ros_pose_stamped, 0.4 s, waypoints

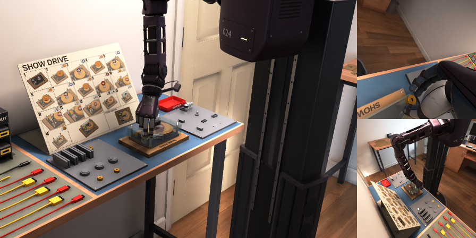R 139 -344 75, 1 0 -100, 70 72 1, 21, tips 12 23 105, 20 56 106, 5 56 106, -9 34 54, -18 33 48. Base. Camera 859 833 754, -52 -74 -41, -83 55 6
pose: {position: {x: 0.1391, y: -0.3438, z: 0.0750}, orientation: {x: 0.376, y: 0.926, z: 0.003, w: 0.002}}
gripper: {position: 0.0208}
thumb: {thumb_x: 0.0122, thumb_y: 0.0227, thumb_z: 0.1051}
index: {index_x: 0.0201, index_y: 0.0558, index_z: 0.1056}
middle: {middle_x: 0.0055, middle_y: 0.0565, middle_z: 0.1057}
ring: {ring_x: -0.0086, ring_y: 0.0342, ring_z: 0.0540}
little: {little_x: -0.0178, little_y: 0.0327, little_z: 0.0485}
base: {forward: 0.0000, left: 0.0000, turn_left: 0.000}

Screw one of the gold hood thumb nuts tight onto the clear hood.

pose: {position: {x: 0.1379, y: -0.3429, z: 0.0750}, orientation: {x: 0.058, y: 0.998, z: 0.001, w: -0.002}}
gripper: {position: 0.0210}
thumb: {thumb_x: 0.0121, thumb_y: 0.0229, thumb_z: 0.1051}
index: {index_x: 0.0201, index_y: 0.0557, index_z: 0.1056}
middle: {middle_x: 0.0055, middle_y: 0.0564, middle_z: 0.1058}
ring: {ring_x: -0.0086, ring_y: 0.0342, ring_z: 0.0550}
little: {little_x: -0.0178, little_y: 0.0328, little_z: 0.0503}
base: {forward: -0.0001, left: -0.0001, turn_left: 0.000}
